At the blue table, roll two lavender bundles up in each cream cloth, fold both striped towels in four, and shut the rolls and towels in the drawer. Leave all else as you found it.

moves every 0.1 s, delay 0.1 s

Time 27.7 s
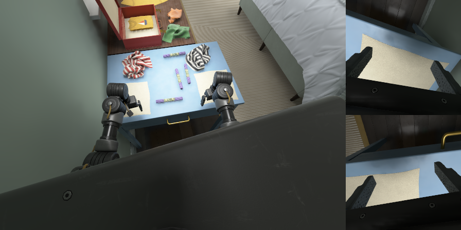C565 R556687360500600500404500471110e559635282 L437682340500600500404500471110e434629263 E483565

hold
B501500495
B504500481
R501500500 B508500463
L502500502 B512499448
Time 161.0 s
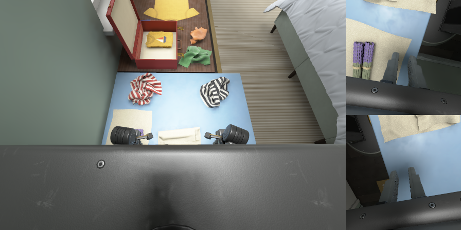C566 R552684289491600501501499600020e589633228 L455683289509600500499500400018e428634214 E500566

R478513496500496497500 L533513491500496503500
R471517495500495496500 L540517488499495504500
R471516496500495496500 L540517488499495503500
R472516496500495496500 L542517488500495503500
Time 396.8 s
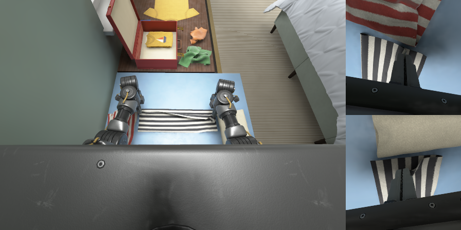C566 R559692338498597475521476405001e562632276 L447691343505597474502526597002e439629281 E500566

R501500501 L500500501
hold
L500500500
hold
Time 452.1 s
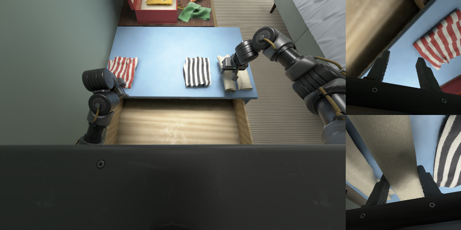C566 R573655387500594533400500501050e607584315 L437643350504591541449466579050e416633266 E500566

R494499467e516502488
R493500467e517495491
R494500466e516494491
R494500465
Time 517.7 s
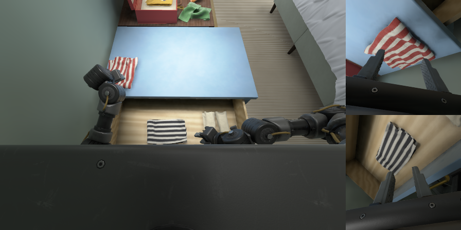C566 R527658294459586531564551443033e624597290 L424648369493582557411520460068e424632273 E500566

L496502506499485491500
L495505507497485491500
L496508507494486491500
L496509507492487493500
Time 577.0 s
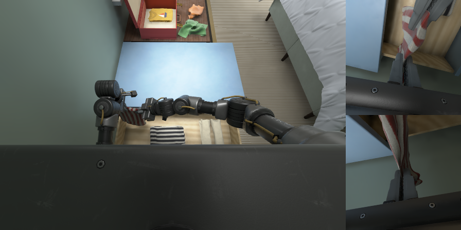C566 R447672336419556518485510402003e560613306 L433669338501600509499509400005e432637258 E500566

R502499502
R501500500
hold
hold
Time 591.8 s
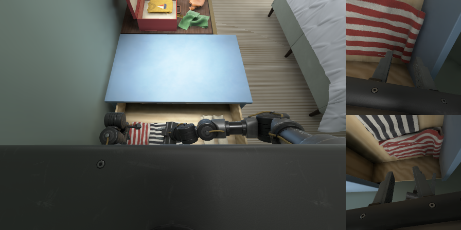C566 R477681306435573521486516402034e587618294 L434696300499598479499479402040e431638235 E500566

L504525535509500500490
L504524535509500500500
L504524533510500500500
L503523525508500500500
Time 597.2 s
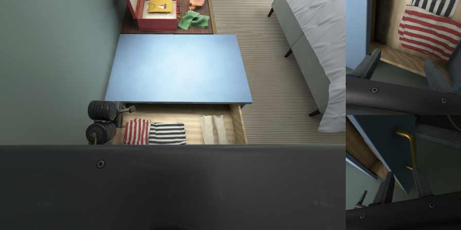C566 R519688260443563553499564423034e613623240 L435661322500596529499529404080e428638234 E500566

R495523504 L499493500
R495523505
R496522505
R498514503
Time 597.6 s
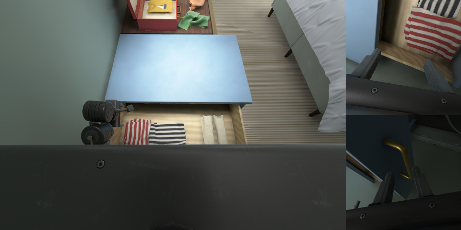C566 R516699262443563553499564423034e607626241 L435656322500594535499535406080e427637233 E500566

hold
R500500500
hold
hold
R495505504
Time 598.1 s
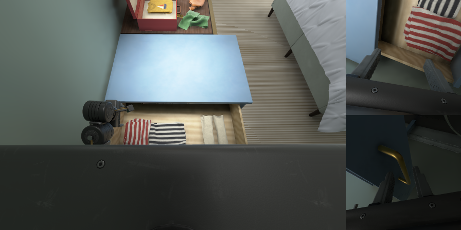C566 R516701263443563553499564423034e607627241 L435656322500594534499534406080e427637233 E500566

R491509508
R489512510
R489512509e487506508
R489512509e486506508
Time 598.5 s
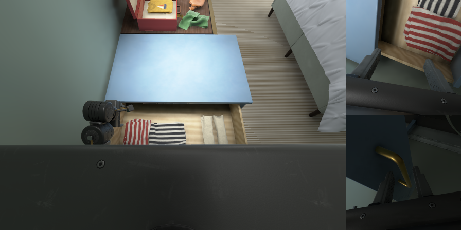C566 R513705266443563553499564423034e602629243 L435656322500594534499534406080e427637233 E500566

R490511509
R494507507
hold
hold
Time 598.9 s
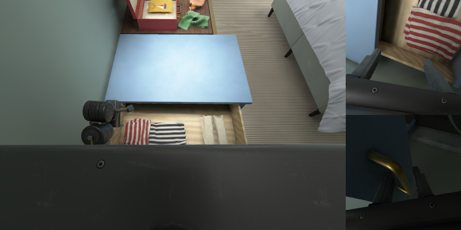C566 R509709269443563553499564423034e599630245 L435656322500594534499534406080e427637233 E500566

R500500499500500500482
hold
hold
hold
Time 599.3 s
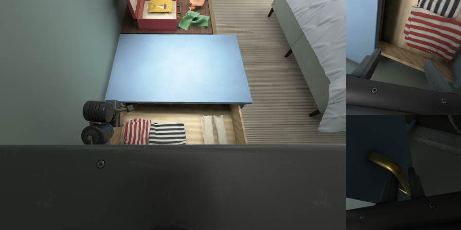C566 R509709269443563553499564423016e599630245 L435656322500594534499534406080e427637233 E500566

R500500500500500500483
hold
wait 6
R500500503501500500500
R500500508
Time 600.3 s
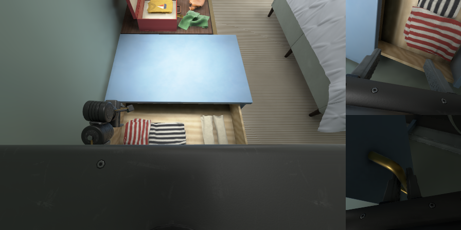C566 R509709269443563553500564423012e599630245 L435656322500594534499534406080e427637233 E500566

R500500515502501499500
R500500524503502499500 L500500501
R500500534505503498500
R500499540506503498500
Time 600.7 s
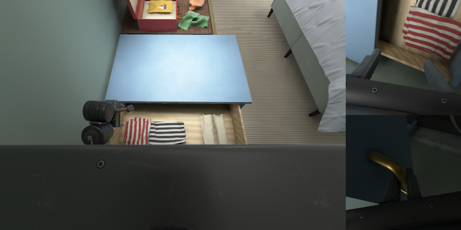C566 R509709274444562555500566425012e598631248 L435656323500594535499535406080e427637234 E500566

R500499544506503498500
R500499545506504498500e492502519
R500499545506504498500
R500499546507504498500
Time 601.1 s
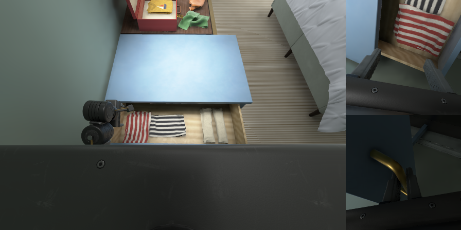C566 R510709287448560560500571429012e596631253 L435656323500594535499535406080e427637234 E500566

R500499547507504498500
R500499546506504498500
R500499545506504498500
R500499546507504498500
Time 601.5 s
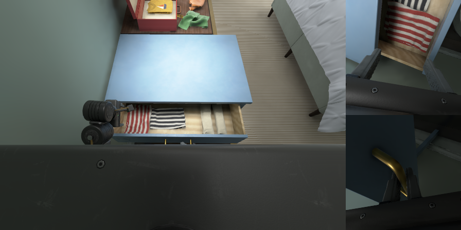C566 R510708302451557566500576435012e593631258 L434656323500594535499535406080e427637234 E500566

R500499546506504498500
R499499545506504498500e485501518
R499499545506504498500
R499499545506503498500
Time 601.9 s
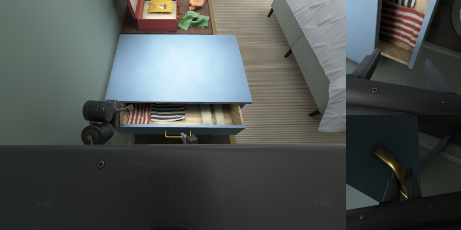C566 R510708316456553572500580441012e589632264 L434656323500594535499535406080e427637234 E500566

R499499544504503498500
R499499544503502499500
R498499544
R498499544
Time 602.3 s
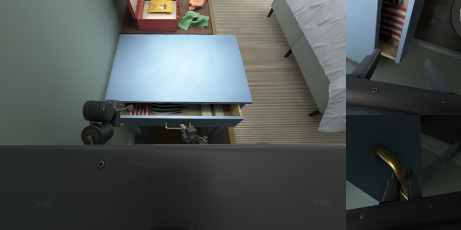C566 R511708331458551575500582443012e585631270 L434656323500594535499535406080e427637234 E500566

R498499543
R498499542
R498499539e488495521
R498499535e488495520
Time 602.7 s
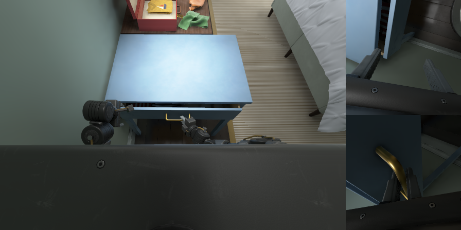C566 R511708344458551575500583444012e582629277 L434656323500594535499535406080e427637234 E500566

R498499530
R498499525
R498499520
R498499517
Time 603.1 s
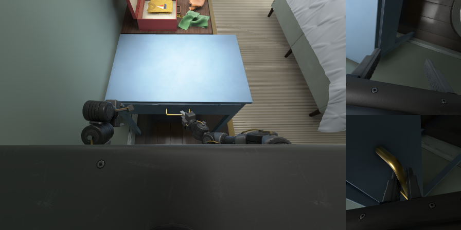C566 R511708351458551575500583444012e580628281 L434656323500594535499535406080e427637234 E500566

R498499516
R498499515
hold
hold
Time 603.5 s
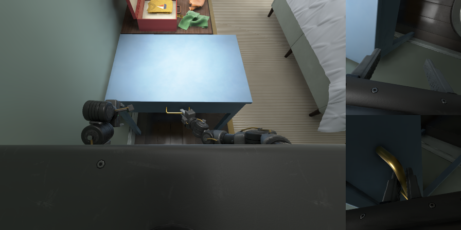C566 R511708354458551575500583444012e579628282 L434656323500594535499535406080e427637234 E500566

hold
R498499510
R498499512
R498499513
R498499513
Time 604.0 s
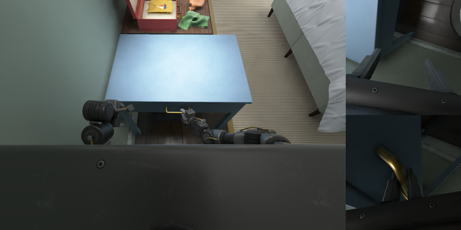C566 R511708355458551575500583444012e579628282 L434656323500594535499535406080e427637234 E500566

hold
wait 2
R497499509
R497499510
R497499511
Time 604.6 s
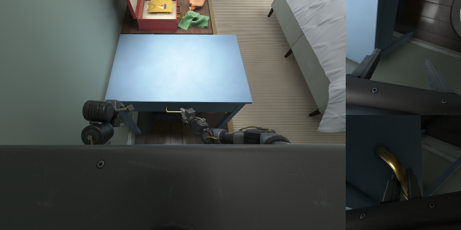C566 R511708356458551575500583444012e578627283 L434656323500594535499535406080e427637234 E500566

R498499511
hold
hold
R499499506
R500499502501501500510
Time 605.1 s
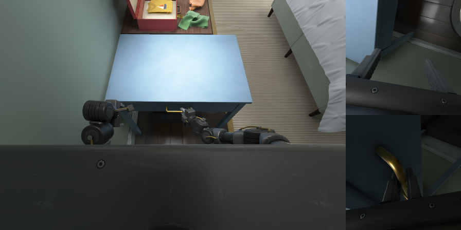C566 R511708356458551575500583443012e578627283 L435656323500594535499535406080e427637234 E500566

R500500501501501500504
hold
hold
R499499500500500500516
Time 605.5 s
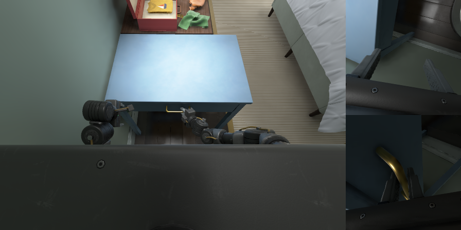C566 R511708356458551576500583444016e578628282 L435656323500594534499534406080e427637234 E500566

hold
hold
hold
R501499499
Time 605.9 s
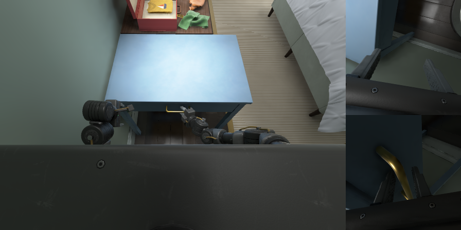C566 R511708356458551575500583444032e578628282 L435656323500594534499534406080e427637234 E500566

R504496494
R507492488
R509490485
R508490484500500500503
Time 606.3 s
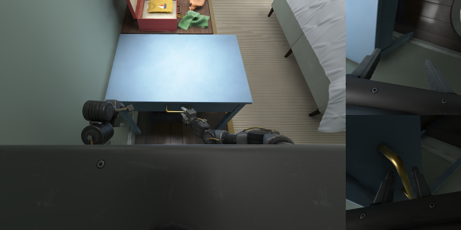C566 R513706353458551575500583444032e582627281 L435656323500594534499534406080e427637234 E500566

R509490485
R509489484500500500517 L500500500500500500510
R514487479498500500500
R519485473496500500516e534489493 L500500500500500500520
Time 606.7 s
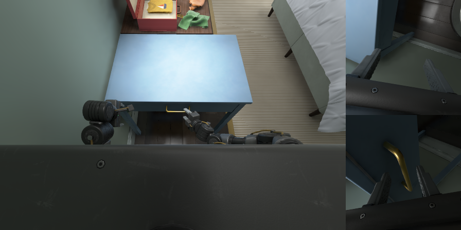C566 R518701344459552575500582443049e593625277 L435656322500594534499534406089e427637234 E500566

R523485470495500501500e537487492
R523484469495499501517e536486490 L500499500500500500510
R522484468495499500500e534486488 L500500500
R521484469495500500517e532486488
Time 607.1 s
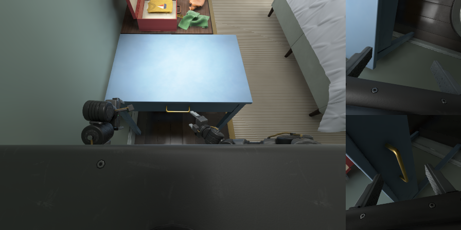C566 R526695334458556571500578438079e604622275 L434656323500594534499534406110e427638234 E500566

R521485469495500500500
R522484470495500500516
R523484469495500500500
R521485471495500500500
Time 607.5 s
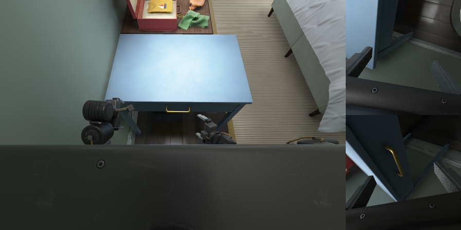C566 R535688321458562567500573432109e617615269 L435656323500594534499534406110e427637234 E500566

R513491482
R505496493
R500500499500500501500
hold
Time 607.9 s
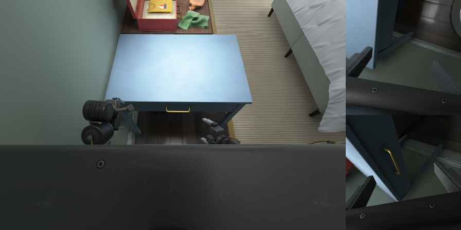C566 R539685314458564565500571430109e624611265 L435656323500594534499534406110e427637234 E500566

hold
hold
hold
hold
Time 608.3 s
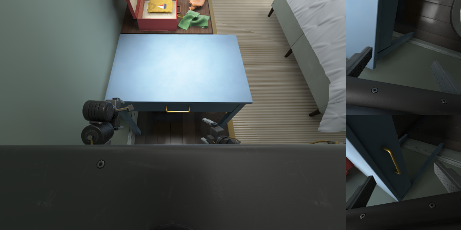C566 R539685314458564565499571429109e624611265 L435656323500594534499534406110e427637234 E500566

R499500501
hold
hold
hold
hold
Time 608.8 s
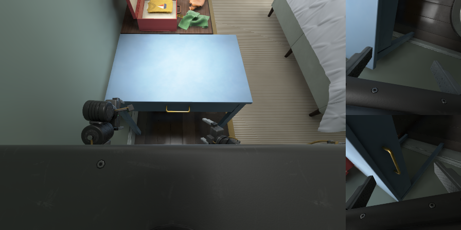C566 R539685314458564565499571429109e624611265 L435656323500594534499534406110e427637234 E500566

hold
hold
hold
hold
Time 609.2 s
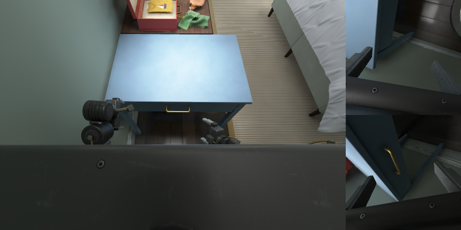C566 R539685314458564565499571429109e624611265 L435656323500594534499534406110e427637234 E500566

done
